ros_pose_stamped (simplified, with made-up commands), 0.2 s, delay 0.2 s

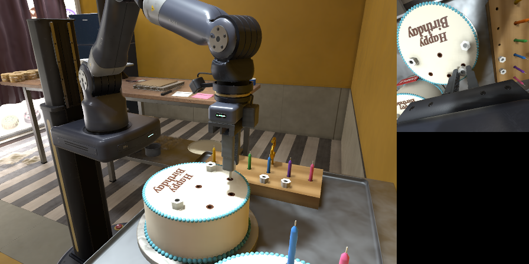R 616 -157 142, 0 -1 -100, -13 99 -1, 19. Base. Camera 825 -585 378, -52 78 -35, 84 54 -2
pose: {position: {x: 0.6161, y: -0.1571, z: 0.1415}, orientation: {x: 0.064, y: -0.998, z: 0.004, w: 0.003}}
gripper: {position: 0.0190}
base: {forward: 0.0000, left: 0.0000, turn_left: 0.000}

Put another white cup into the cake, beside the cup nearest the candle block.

pose: {position: {x: 0.6154, y: -0.1568, z: 0.1198}, orientation: {x: 0.064, y: -0.998, z: 0.004, w: 0.003}}
gripper: {position: 0.0153}
base: {forward: 0.0001, left: 0.0000, turn_left: 0.000}
